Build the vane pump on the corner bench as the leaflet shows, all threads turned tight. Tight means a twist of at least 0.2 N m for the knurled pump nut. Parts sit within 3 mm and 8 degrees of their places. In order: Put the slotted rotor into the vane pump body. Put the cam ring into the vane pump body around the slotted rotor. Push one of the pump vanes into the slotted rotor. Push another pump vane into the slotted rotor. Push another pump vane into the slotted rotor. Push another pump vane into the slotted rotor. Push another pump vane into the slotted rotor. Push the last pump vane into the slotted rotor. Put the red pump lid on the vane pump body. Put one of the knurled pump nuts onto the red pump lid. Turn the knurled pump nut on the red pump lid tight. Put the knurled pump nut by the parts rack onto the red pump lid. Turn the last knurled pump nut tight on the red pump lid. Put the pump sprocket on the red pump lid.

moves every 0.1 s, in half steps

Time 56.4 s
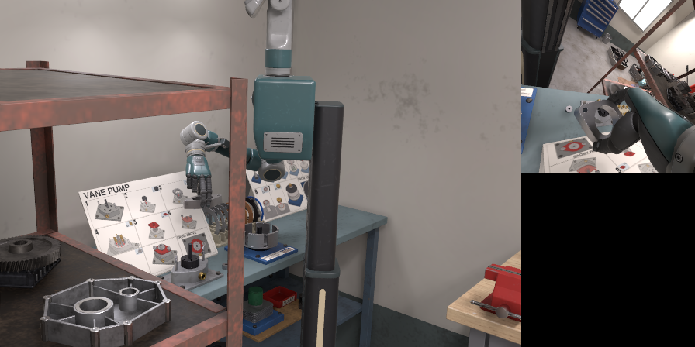C513 R461625679499600494530494405078t515501625i524594626m506594625r490543556l478542551e512608744

R457518396502472506500e396524447
R471528396502472506500e417530431
R487540400500472506500
R501548412500472508500
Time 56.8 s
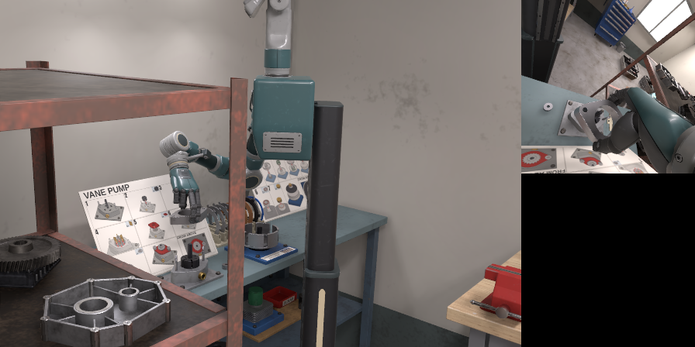C513 R454631658497600495549497413078t515501625i524594626m506594625r490543556l478542551e494614731

R513550430502476508500
R520548450502482506500
R514542472500490502500
R506536488
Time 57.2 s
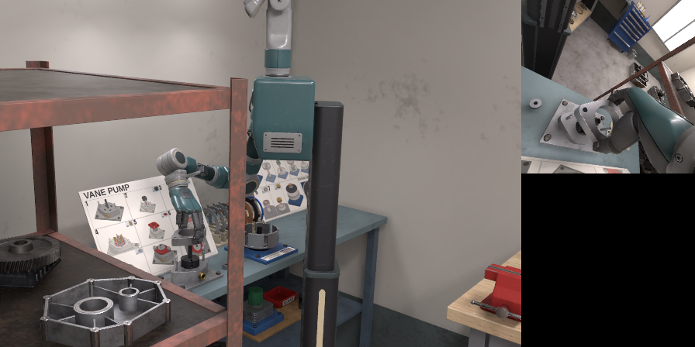C513 R456642647494600496561500420078t515501625i524594626m506594625r490543556l478542551e492617724

R502524496
R502512498
R502502498500498502500
R502498498t501545493
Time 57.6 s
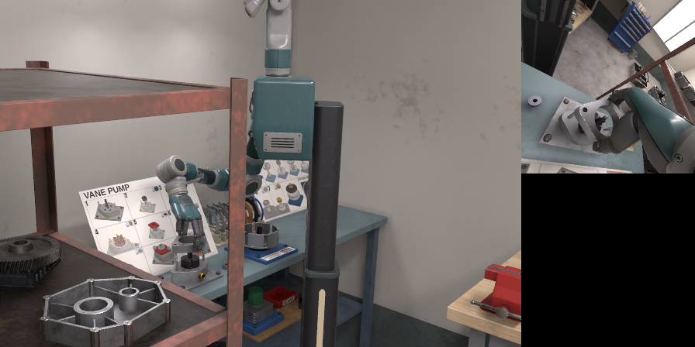C513 R456647647494600495561500421078t515501625i524594626m506594625r490543556l478542551e493617724

R502494498500500500500
hold
hold
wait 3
R504496498
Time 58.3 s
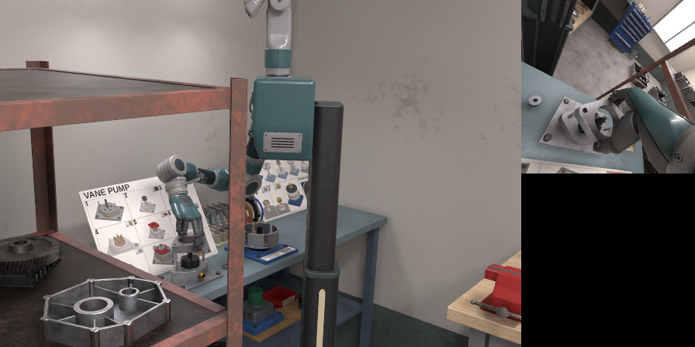C513 R456646647494600495561500421078t514501625i524594626m506594625r490543556l478542551e493617724

R506494498
R506494498
hold
hold
R504502500498502500500
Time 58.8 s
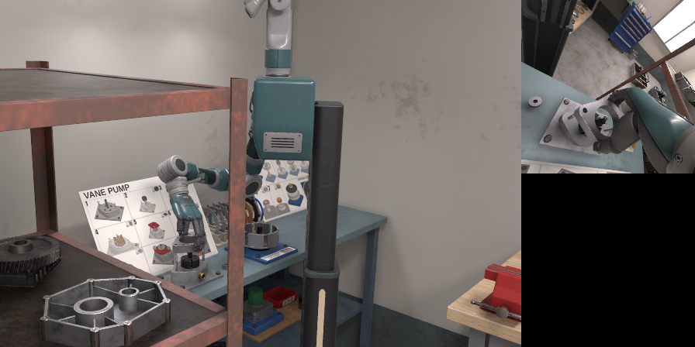C513 R457646647494600495561500421078t514501625i524594626m506594625r490543556l478542551e494617724

R506510504494504500500t503545493i497476500m501476497
R506512504494504500500
R504510502
R502508498
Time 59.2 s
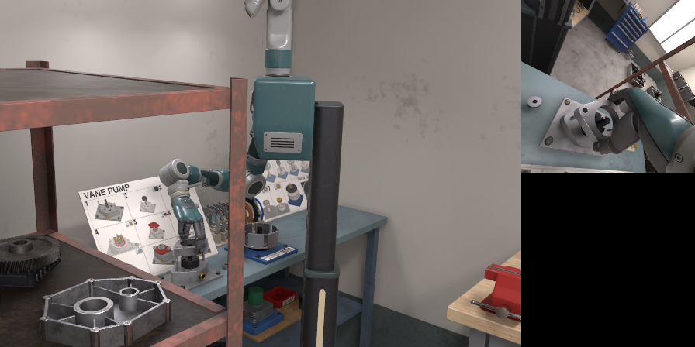C513 R457649647494599492559497420078t514501625i524594626m506594625r490543556l478542551e497617726

R502510498
R502510498
hold
hold
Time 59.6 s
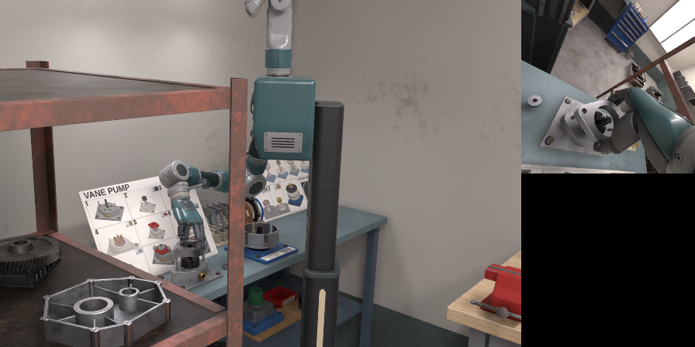C513 R457651647494600492559497419078t513501625i523594626m506594625r490543556l478542551e497618726

hold
R504494498
Rt505545493
R504500498
R504510498e508504496
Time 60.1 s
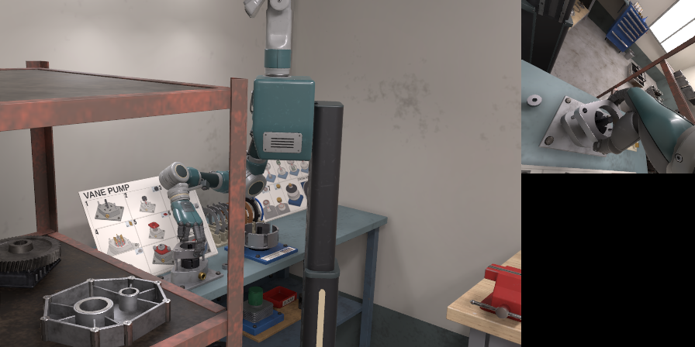C513 R457652647494600492559497419078t514501625i523594626m506594625r490543556l478542551e497618726

R504520498
R504528498
R504530498
R504526498
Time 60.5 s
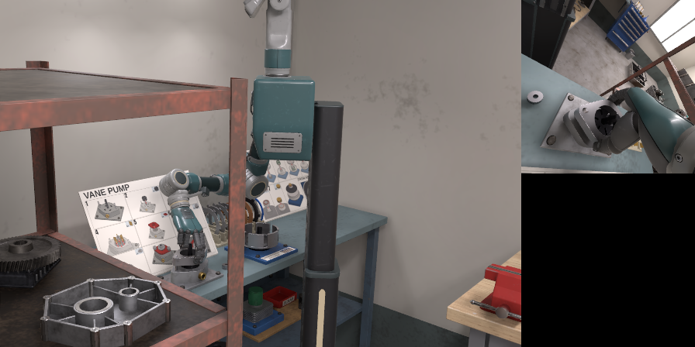C513 R457657647494600492559497420078t514501625i523594626m506594625r490543556l478542551e499618725

R504518498
R504510498
R504504498
R504500498
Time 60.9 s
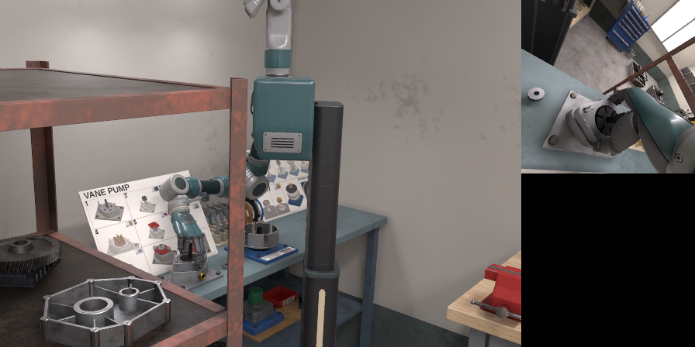C513 R457661647494600492559497420078t514501625i523594626m506594626r490543556l478542551e500619724

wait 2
R504500498t502524500i498488501m500488499
Rt500499500i500499500m500499500
Ri500501500m500501500
Rt500499500i500502500m500502500
Rt501500500i500503500m500502500
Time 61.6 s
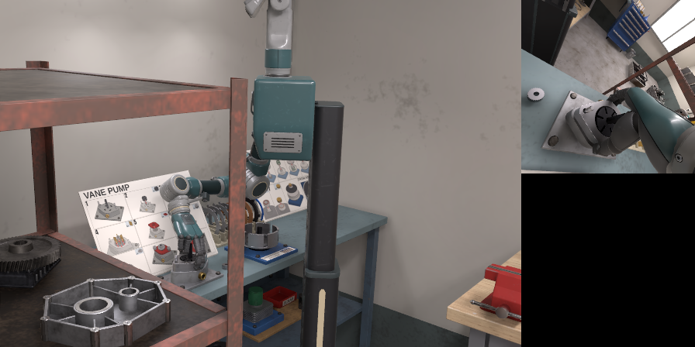C513 R458661647494600492559497420083t514498624i523596626m506596626r490543556l478542551e500619724

R502498500t501499500i500503500m500503500
R502490498t501495500i500504500m500504500r500498504l500499503
R502480498t501495500i500502500
R500464498t501497500i500501500r500498507l501498506
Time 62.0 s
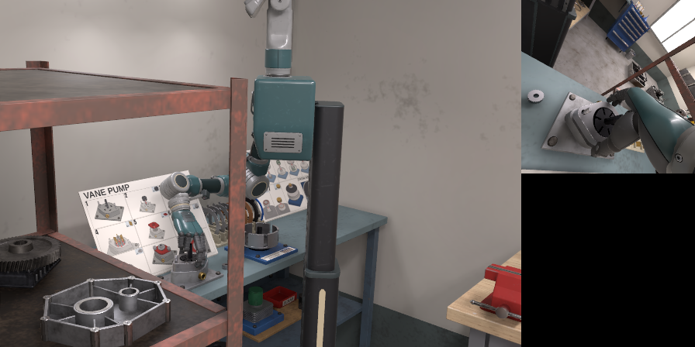C513 R458659647494600492559497420091t515493624i524600626m506599626r490541559l478541553e500619725

R502450498r500500504l500499504
R502444498r500500504l500500503
R502444498l500500502
R502444498r500500502e486498496
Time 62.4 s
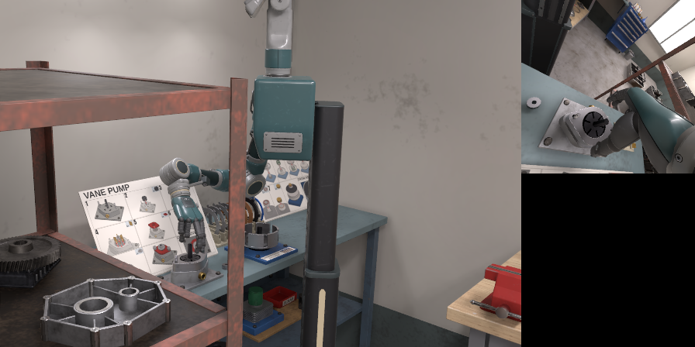C513 R457648647494599492559497420092t515493624i524600626m506600626r490541564l478540557e497617726

R502444496r500500502
R504456496l501500501
R502470498r500499501l501500501
R502486498r500499501
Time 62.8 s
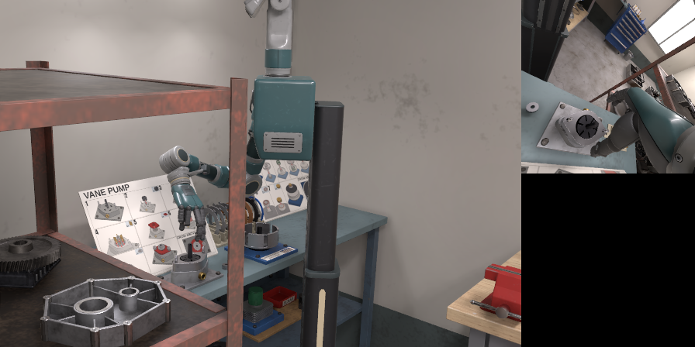C513 R457639647494600492559497420092t515493624i524600626m506600626r490541566l479539559e494617725

hold
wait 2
Ri500501500m500499500
Rt500499500i498502500m499486499
Rt500497500i495504499m499458484
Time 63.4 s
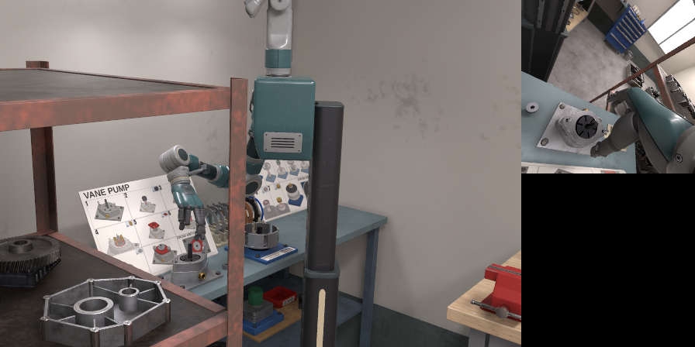C513 R457638647494600492559497420089t515492624i523602626m506591625r490540566l479539559e493617725

Rt500495499i493504498m500448460
R502498498i494503498m501462454
Rm501484465
hold
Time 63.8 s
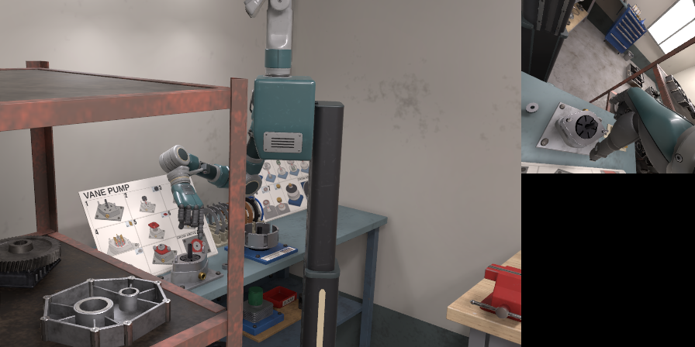C513 R458638647494600492559497420070t515488623i516601625m506544577r490540566l479539559e493617725

Rm500499495
hold
R498502494500506500500t500505501i499495500
R492508486500514502500t500510501i499490500
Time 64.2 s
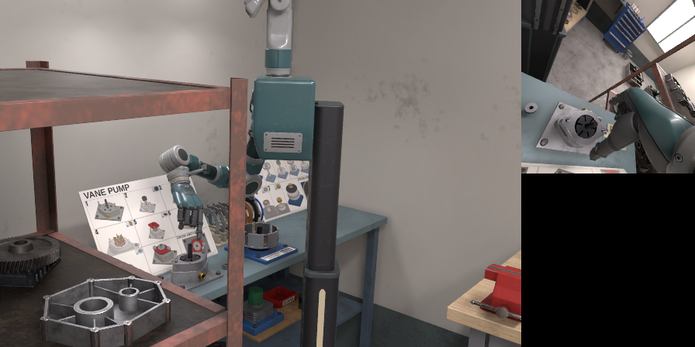C513 R457638647494600492558497419068t515489623i515600626m506543574r490540566l479539559e494617724

R484514476498522504500t500513501i500491500
R476520468498530506500t500513500
R470522464500536508500t500512500i500494499
R470522462500538508500t500513500i500490500
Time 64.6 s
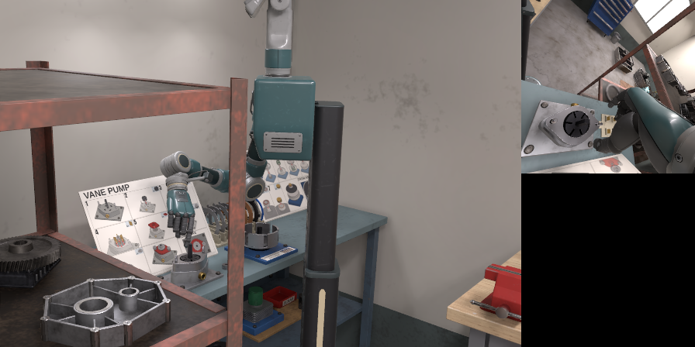C513 R451643640488599494537499407044t515507624i515588626m506543574r490540566l479539559e496619721

R470522462500538510500t500513500i500489500
R470524462498538510500t500511500i500488500e528518464
R470524462498538510500t500510500i500488500e528518460
R470522462498538508500t500509500i500488500e526516458
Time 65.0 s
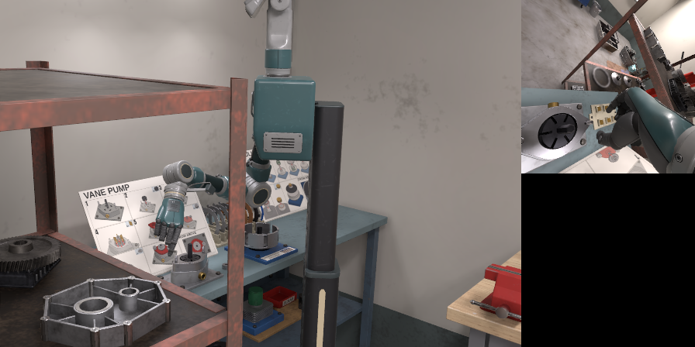C513 R444648633481598498510500401023t515520624i515573626m506543574r490540566l479539559e501623713

R470522460500536508500t500509500i500487500e524514456
R470524460500536508500t500509500i500494500e520512458
R470522462500538510500t500503500i500494500e506506472
R470522462500538510500t500504500e494502484
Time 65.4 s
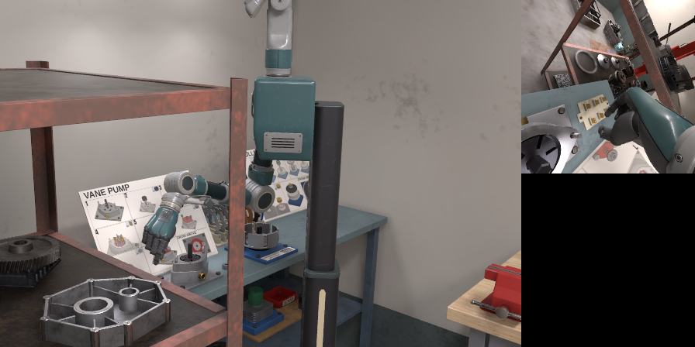C513 R437653626477597504483500401010t515528625i515563626m506543574r490540566l479539559e504625705

R470522462498538510500t500503499i500495499e484500486
R470524462498538508500t501514496i502486495m500500498r500500498l500500499e482500482
R472522460498538508500t500501499i500499499m500501500r500501500l500500501e482500474
R472522460500536508500t499499501i499504501m500500501r500500501e496504456
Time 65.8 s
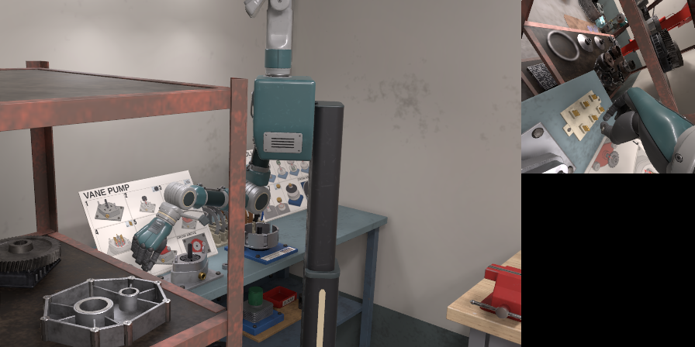C513 R430657618473596510457498410000t516535623i516556624m506544574r490540566l479539559e500625701

R470522460500536510500t499495502m500500501r500500501e511506436
R470524460498538510500e521506426
R472522462498536508500e513502432
R478520468500530506500i500501500e496498450
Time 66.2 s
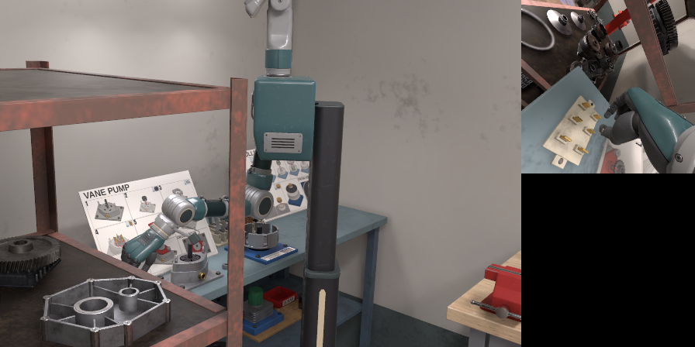C513 R423662611472594517435495424006t515532624i515561625m506544575r490540566l479539560e503626687

R482514476500524506500e484494470
R488510486500516504500e484494484
R494504494500508502500e490498492
Re496500498
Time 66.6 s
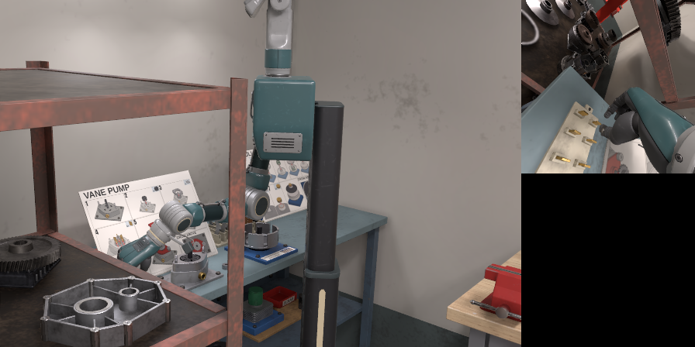C513 R420664608472594520428493431006t515532624i516561625m506544575r490540566l479539560e500625682

R502500498
hold
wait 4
R500500502
hold
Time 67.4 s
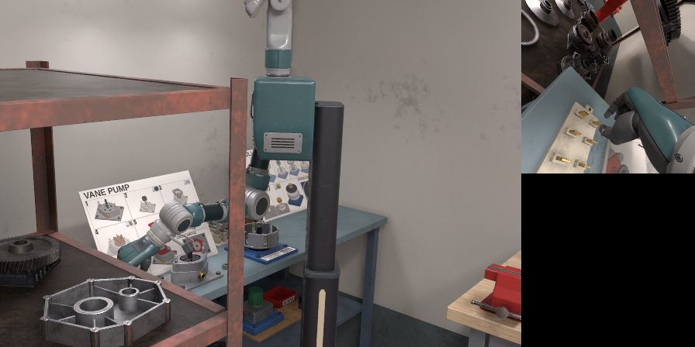C513 R420664608472594520428493431006t515532624i516561625m506544575r490540566l479539560e500625682

hold
hold
R502506500e492500506
R502514500500502500500e488498512
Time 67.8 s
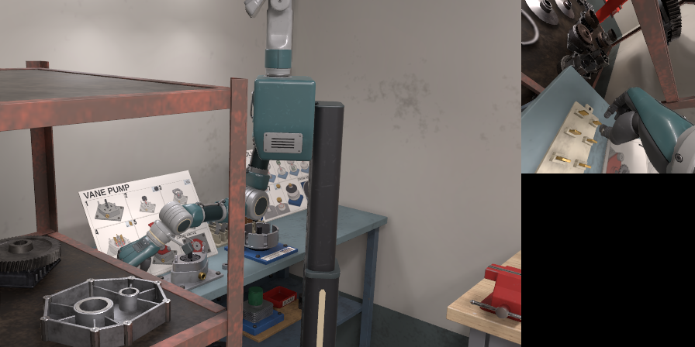C513 R420665608472594520428493431006t515532624i516561625m506544575r490540566l479539560e499625683

R500520502e484498512
R500520502t500503500i500498500e486498512
R500514502t500505500i500496500
R500508500i500496500
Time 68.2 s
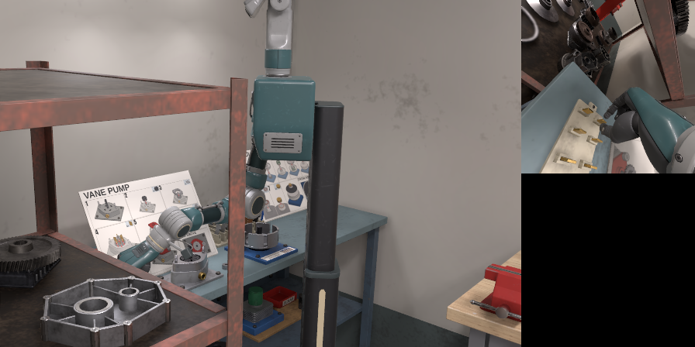C513 R420668609472594521427493432001t515535624i516559625m506544574r490540566l479539560e496625685

Rt500504500i500495500
R502502498t500504500i500495500
Rt500504500i500495500
Rt500504500i501495500
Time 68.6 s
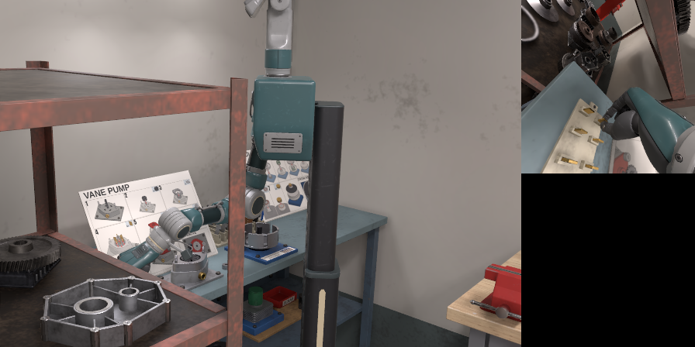C513 R420669609472594520427493432000t515538624i516555626m506544574r490540566l479539560e496625685

Rt500502499i500497499
Rt501506498i501493497m500500498r500500498l500500499
Rt502510496i502490495m500500497r500500497l501500497
Rt502511496i502489496m500500497r500500497
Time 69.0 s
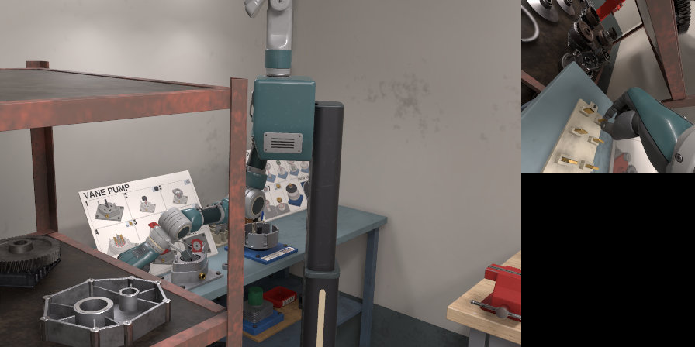C513 R420669609472594520427493432000t515540624i517553625m506544572r490540564l479539558e497625685

Rm500500497r500500497
Rm500500497r500500497l501500498
R502496500m500500497r500500497l500500498
R502486500m500500497r500500497l500500498
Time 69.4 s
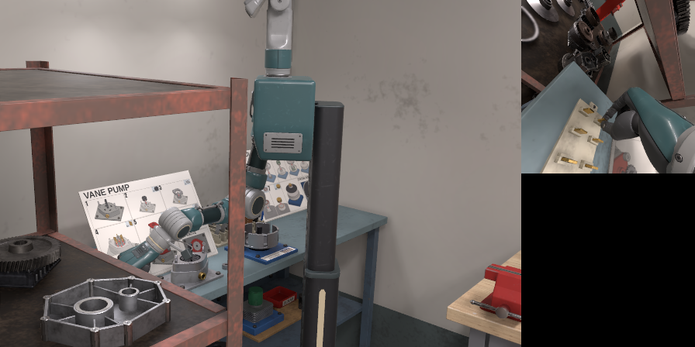C513 R420668609472594520427493432000t515540624i517553625m506544569r490540561l479540555e497625685

R502472500500498500500m500500497r500500497l500500498
R506452502500488500500
R510434506500478500500m500500497r500501497l500501498
R514422512500470500500
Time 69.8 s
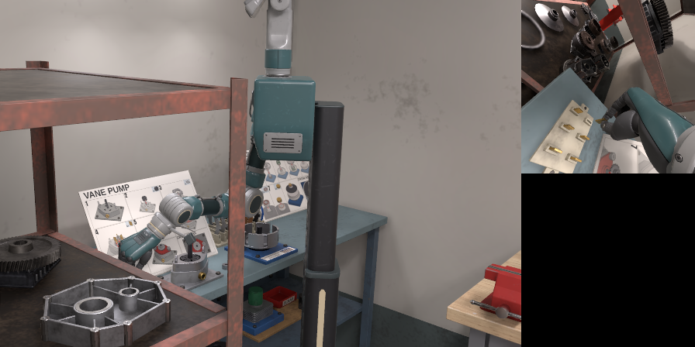C513 R421657610470594517435493424000t515540624i517553625m506544565r490540558l479540553e495625689

R516416514500464500500
R522416520500460500500m500501498r500501499l500501498
R526418524502460500500
R532422530502460500500
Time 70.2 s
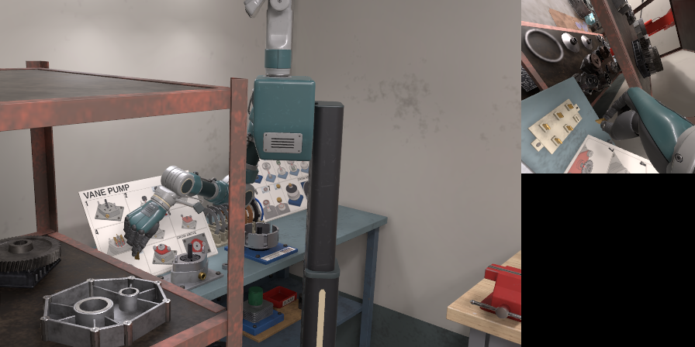C513 R425642613466594509456493411000t515540624i517553625m506545563r490541557l478541551e487622700

R536426534500460500500r499501499
R540432540500460500500
R546438546500462500500
R550450550502462498500
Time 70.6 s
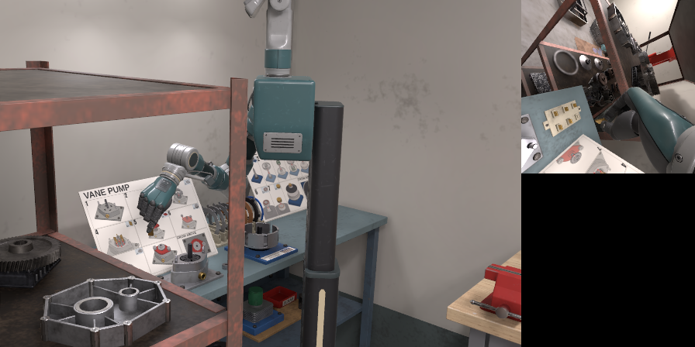C513 R434626623464593497487492401000t515540624i517553625m506545563r490542556l478541551e482617715

R554460554502460498500
R559474557500460500500
R561488561500462500500
R561506561500462498500
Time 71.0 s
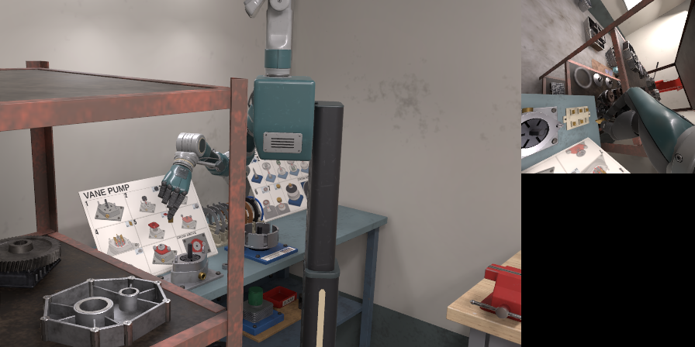C513 R446622635465593488515493401000t515540624i517553625m506545563r490542556l478541551e483609732

R557522559500460498500
R550540554502460500500
R544554546502462500500
R536566538500462500500
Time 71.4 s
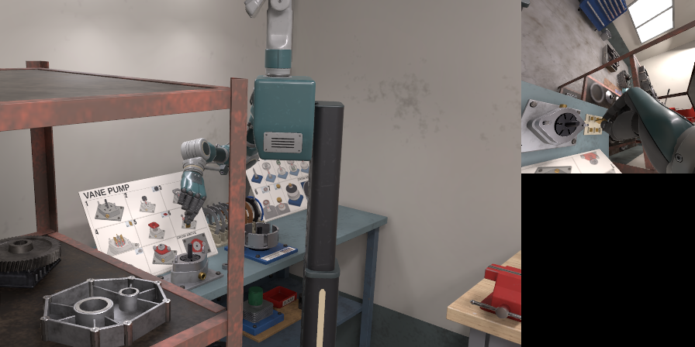C513 R456629644469593480540493408000t515540624i517553625m506545563r490542556l478541551e490600748

R530574532500462500500
R522574524502464500500
R516568518502466500500
R510558512502472500500
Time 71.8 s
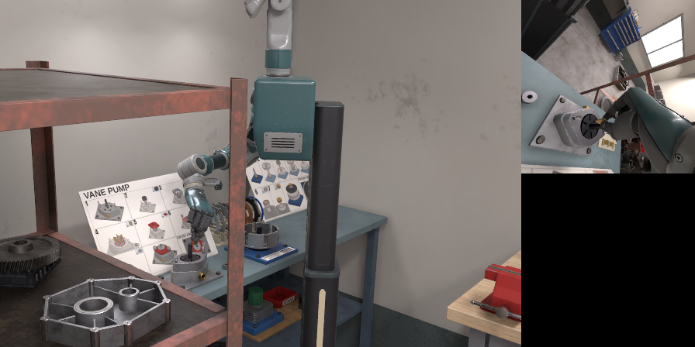C513 R461646650476593472564493424000t515540624i517553625m506545563r490542556l478541551e493598751

R508546506500482500500
R506528502500490500500
R504516498
R502506498
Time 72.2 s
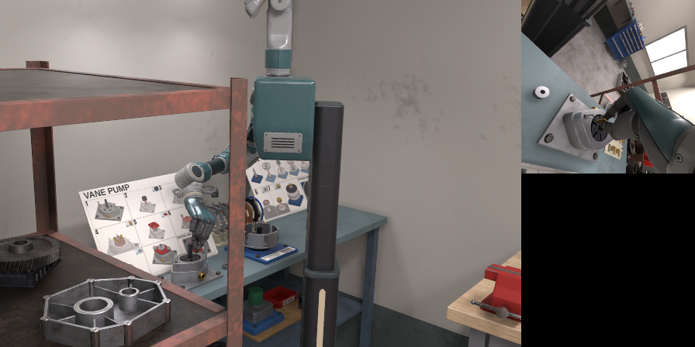C513 R462651651478593470569493428000t515540624i517553625m506545563r490542556l478541551e493599750

hold
R502500498
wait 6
R502500496
hold
hold
hold
